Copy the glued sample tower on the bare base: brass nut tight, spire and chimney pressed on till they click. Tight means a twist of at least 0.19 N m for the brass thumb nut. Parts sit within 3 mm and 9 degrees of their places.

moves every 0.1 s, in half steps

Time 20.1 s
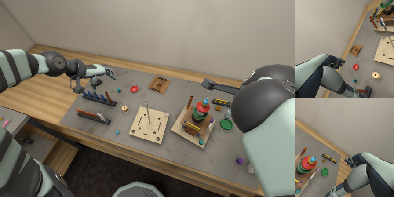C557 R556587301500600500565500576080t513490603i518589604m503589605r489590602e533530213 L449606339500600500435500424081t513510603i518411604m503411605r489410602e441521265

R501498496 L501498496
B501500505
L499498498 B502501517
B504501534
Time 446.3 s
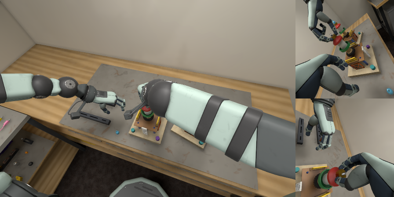C557 R491611319500600501466499594018t512523604i520552605m505555606r492536547e548540250 L458627322513599494405511472051t513492605i520429606m505429605r492466556e386540280

L516524512495466491500
L516524512493466491500
L515522510493466490500
L515522510495466489500
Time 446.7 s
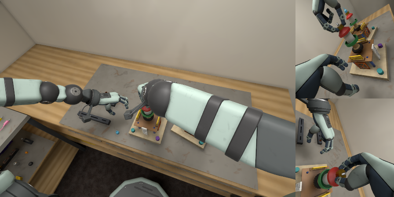C557 R491611319500600501466499594018t512523604i520552605m505555606r492536547e548540250 L461633325521598494415515449051t513492605i520429606m505429605r492466556e386543284

L515524510495466491500
L516526514495466491500
L518526513493466491500
L517524510493468490500
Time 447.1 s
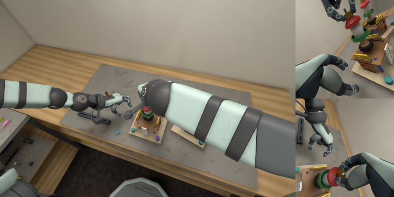C557 R491611319500600501466499594018t512523604i520552605m505555606r492536547e548540250 L464638328529596495432517429051t513492604i520429606m505429605r492466556e389546289

L517524510495468491500
L515524510495466491500
L517526508495466491500
L518524503495468491500
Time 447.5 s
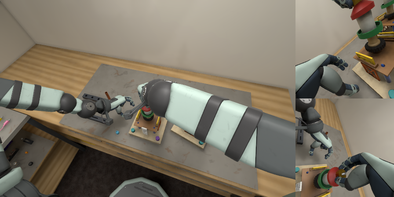C557 R491611319500600501466499594018t512523604i520552605m505555606r492536547e548540250 L467644330536593499452518414051t513492604i520429606m505429605r492466556e393550295

L519524503498478492500
L519524503501486496500
L519524501501490498500
L518524499501490498500
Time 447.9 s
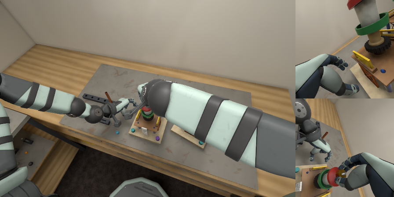C557 R491611319500600501466499594018t512523604i520552605m505555606r492536547e548540250 L471649331539592503462519409051t513492604i520429606m505429605r492466556e400553299

L520526498501490498500
L520524498501490498500
L518518499501492498500
L514512498501494498500
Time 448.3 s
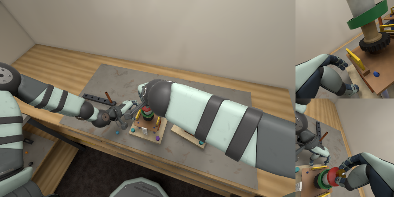C557 R491611319500600501466499594018t512523604i520552605m505555606r492536547e548540250 L475654332541591506468520407051t513492604i520429606m505429605r492466556e406557303

L508506498
hold
hold
L503502497
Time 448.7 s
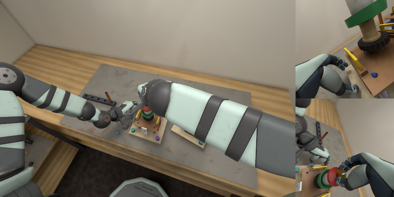C557 R491611319500600501466499594018t512523604i520552605m505555606r492536547e548540250 L475654332541591507469521407051t513492604i520429606m505429605r492466556e407558304

L505504496
Rt506519494i498491497 L505506495e500514506
L503506495
L501506496
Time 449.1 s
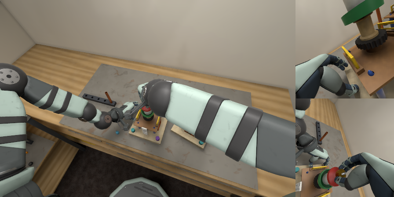C557 R491611319500600501466499594018t513523604i520552605m505555606r492536547e548540250 L476656331541591507469521407051t513492604i520429606m505429605r492466556e407560305

L501504496
L499506496
hold
L501506496t499500500
L503508495
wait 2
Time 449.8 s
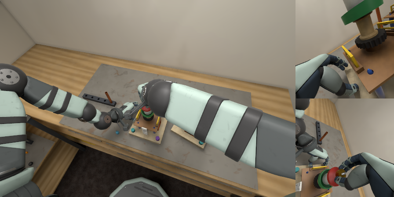C557 R491611319500600501466499594018t513524604i520552605m505555606r492536547e548540250 L476656331541591506469520407049t513491604i520429606m505429605r492466556e407560305

Lt499502500
hold
Rt504522492i498488496m500485493 Lt498502501
R503498497500508500500t505525490i497487495m500483492 Lt498502501
R503498497500516500500t505526490i497486495
R501498496499522498500 Lt498503500
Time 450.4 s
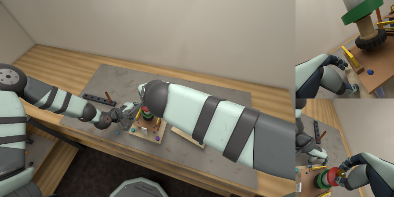C557 R491611319500600501471499596017t513524604i520552605m506555606r492536547e547540251 L476656331541591506469520407049t513491605i520429606m505429605r492466556e407560305

R501498496498526499500m498482492
R501498498498530501500
R501500498500530500500
R503500497500526500500 Lt498503500
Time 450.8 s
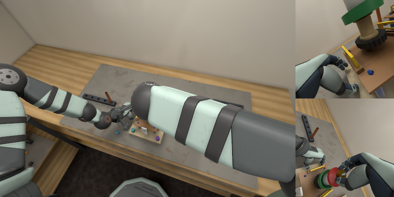C557 R491611319500600501490499600017t511523604i520551605m503554605r492536547e541538251 L476656331541591506469520407049t513491605i520429606m505429605r492466556e407560305

R503500497500520500500
R505500496500512500500 Lt498504500
hold
hold
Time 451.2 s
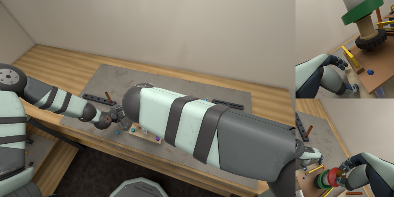C557 R491611319500600501499499600017t511523604i520551605m503554605r492536547e538537252 L476656331541591506469520407049t513491605i520429606m505429605r492466556e407560305

R503500497498510499500
R503500497498518499500 Lt498504500
R503500497500526500500
R503500497500530500500
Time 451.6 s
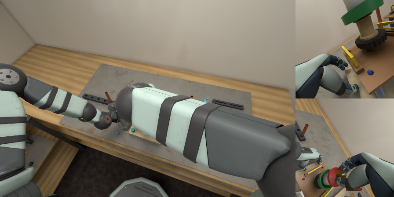C557 R491611320500600501510499600017t511523604i520551605m503554605r492536547e534536252 L476656331541591506469520407050t513491605i520429606m505429605r492466556e407560305

R503500497500532500500 Lt498505500
R502500499498534499500
R502500499498534499500
R502500499500532500500t509527489i498488495m502484492
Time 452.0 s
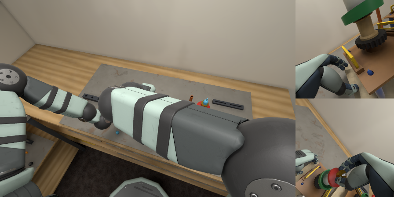C557 R490611320500600500532500595015t513524604i520549605m503554605r492536547e526536254 L476656331541591506469520407050t513492605i520429606m505429605r492466556e407560305

R505500496500528500500t505526490m502483492
R507500496500522500500t499522491m501483491
R504498493500512500500t495516492i499492497m499486494
Lt496504499
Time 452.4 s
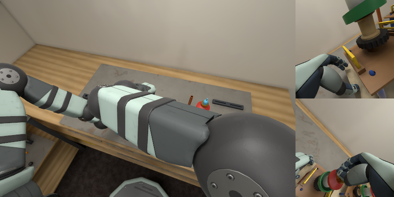C557 R490611321500600501546499589000t522538600i519545603m505551604r492536547e521536255 L476656331541591506469520407050t514492605i520429606m505429605r492466556e407560305

Rt494513494m500486495
Ri498491497
R502500493t495513494m500486494 Lt495504500
Rt494514493i498489496m499485493
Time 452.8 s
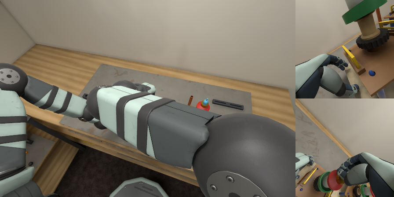C557 R491611321500600501547499588000t522540600i519546604m505550605r492536547e521536254 L476656331541591506469520407051t514492604i520429606m505429605r492466556e407560305

hold
Lt495504500
R502502491498500499500t495513494i497488495
Rm502488494
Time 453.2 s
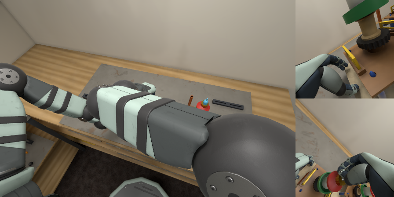C557 R491611321500600501547499588000t520542599i521547605m503547604r492536547e521536254 L476656331541591506469520407051t514492604i520429606m505429605r492466556e407560305

Rt497512494 Lt494504500
R500502494t496509496i497489496m501490495r500500501
R495502497t494500501i498494498m499494498r500499504 Lt494503500
R491502498t492488504i500502500m499503500r500498507 L499510496
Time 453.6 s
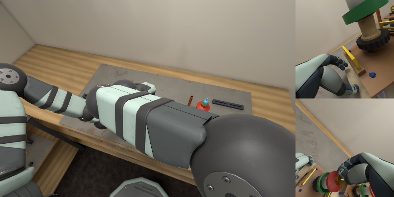C557 R491611321501600501547499588000t520542600i520548605m506547605r492536548e520536255 L476656331541591506469520407051t513492604i520429606m505429605r492466556e407560305

R487502498t492481505i500507500m500509501r500500506
R489502497t493478504i500510500m500514500r500499505
Rt493473502i500512500m499516499
Rt496477500i500512500m499513500
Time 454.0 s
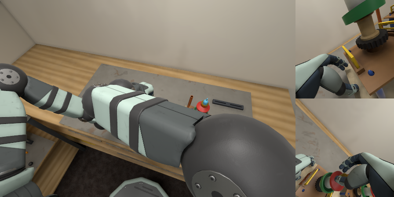C557 R489611321501600500547499588025t513521605i520557605m506560605r492534555e518537255 L476656331542591506470520407050t513491605i520429606m505429605r492466556e407560305

Rt499487500i500511500m499509500 Lt494504500
Rt501495500
Rt501500500
hold
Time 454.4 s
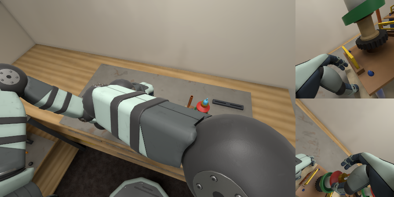C557 R489611321501600500547500588047t512509604i520568605m505569605r492534555e518537255 L476656331542591506470520407050t512492605i520429606m505429605r492466556e407560305

R504500493501494502500
R509502487501484502500e537500498
R513502486501474502500e551500496 L499508496502500501500t495504499
R513502488500466500500
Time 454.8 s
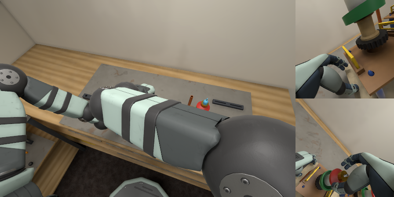C557 R490611320500600500538500593046t512509604i520568605m505569605r492534555e524537254 L476656331542591506470521407050t513492605i520429606m505429605r492466556e407560305

R510498491500450500500 Lt495505499
R505498495500430500500
R503498497500414500500
R503498497500410500500t500501500 L499508498
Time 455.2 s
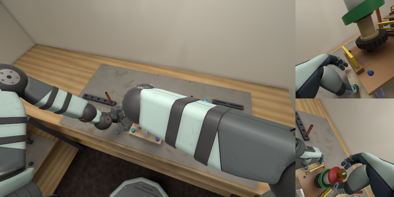C557 R491611319500600500492500600046t512509604i520568605m505569605r492534555e540538251 L476656331542591507470521407050t512492604i520429606m505429605r492466556e407561305

R501498498499410502500t500505500i500496500m500497500
R501500498498410501500i500498500m500499500e566542504
R502500499500408500500t501514498i499494499m500494499r500500498
R500498500501410502500t500502500i500498500m500498500r500500501
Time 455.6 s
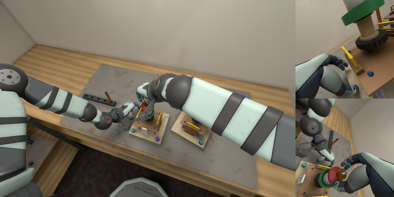C557 R492611318500600499433500574038t513515604i520565605m505567605r492534555e554545251 L477656331541591507470521407051t512493604i520429606m505429605r492466556e407560305

R498498499501410502500t500504500i500497500m500498500r500500501
R498500499500410500500t500495501i500501500r500500501
R500500500502424499500
R502500499500444500500i500501500
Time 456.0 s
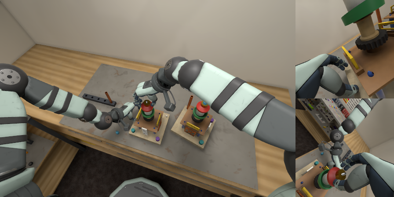C557 R492611319500600500402500521036t513516604i520564605m505565605r492534556e552548256 L476656331542591507470521407051t512493604i520429606m505429605r492466556e407560305

R503500495500468500500 Lt496503500
R501500496500486500500
hold
hold
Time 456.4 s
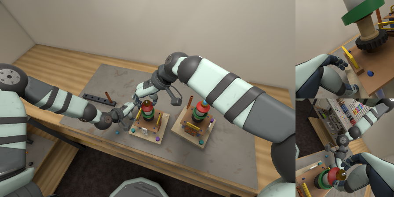C557 R492611318500600500400500505037t513514604i520564605m505565605r492534556e550549257 L476656331541591507470521407050t512492604i520429606m505429605r492466556e407560305

hold
hold
hold
R500500500 Lt497503500
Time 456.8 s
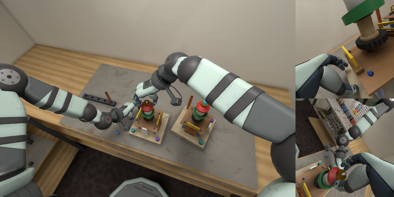C557 R492611319500600500400500506037t513514604i520564605m505565605r492534556e550549258 L476656331541591507470521407050t512492604i520429606m505429605r492466556e407560305

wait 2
Rt500501500
R500498500t500504500i500496500m500497500
R501496502t500505500i500495500m500496500
Rt500505500i500495500m500496500
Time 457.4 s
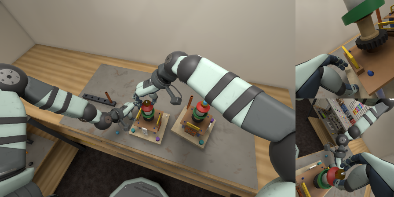C557 R492611319500600500400500506030t513518604i520560605m505562605r492534556e549549258 L476656331541591507470521407050t513492605i520429606m505429605r492466556e407560305

Rt500504500i500495500m500496500
Rt500504500i500495500m500496500
Rt500504500i500495500m500496500
Rt500499500i500495500m500496500
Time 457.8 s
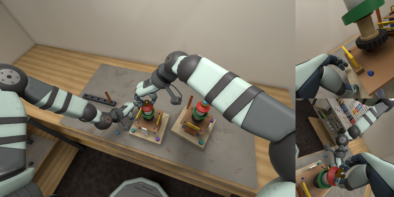C557 R492611319500600500400500506022t513521605i520555605m505557605r492534556e549549258 L476656331541591507470521407050t512492605i520429606m505429605r492466556e407560305

Ri500499500m500496501
R499498498500502500500m500496501
R502500499500506500500t500501500i500498500m501500500
R504500499500512500500t501511498i499494499m500497498r500500499
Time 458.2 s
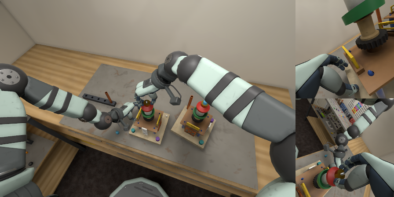C557 R492611319500600499400500509022t513520605i520555606m505555606r492534556e549549258 L476656331541591507470521407050t513492605i520429606m505429605r492466556e407560305

R504502499500518500500t501519495i499490497m500493496r500500497
R501502498500522500500t501516496
R501500498500524500500t502517495i498490497m500492497
R501500498500524500500r500500498
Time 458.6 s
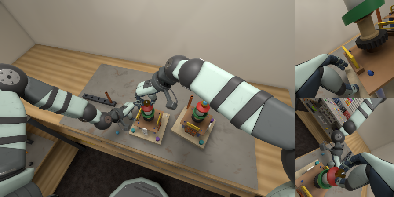C557 R492611319500600499403500524019t511523604i520553605m506555605r492534553e552548256 L476656331541591507470521407050t513492605i520429606m505429605r492466556e407560305

R502498499500520500500t504518494i498490497m499491497r500500498
R504498499500516500500t505521493i498489496m499490496r500500498 Lt496504500
Rt506523492i498488495m499488495r500500498
Ri497487495r500500498
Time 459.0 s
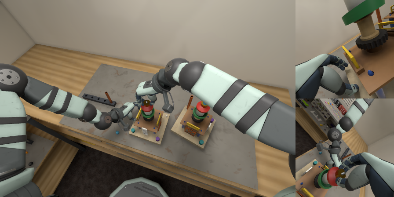C557 R492611319499600499406500533018t510524604i521553605m505555605r492534550e553548254 L476656331542591507470521407050t513492605i520429606m505429605r492466556e407560305

Rt507523492r500500498
Rr500501498
R502498499500502500500 Lt496504499
R502500499500508500500
R502500501502514499500t508523491r500501499
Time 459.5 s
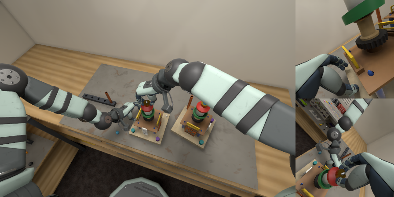C557 R492611319499600499407500536018t509523604i520553605m505555605r492535548e553548254 L476656331541591507470521407050t513492604i520429606m505429605r492466556e407561305

R502498499502518499500e508504498
R500498500500522500500
R501500502500524500500t510523491r500501499
R501500502500524500500
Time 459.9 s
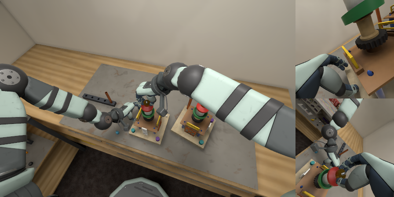C557 R492611319499600500413500549018t509523604i520553605m505555605r492536547e555548253 L476656331541591507470521407050t512492604i520429606m505429605r492466556e407561305

R501498502500522500500 Lt497503500
R501498502500518500500
Rt512523491
R500498500502506499500
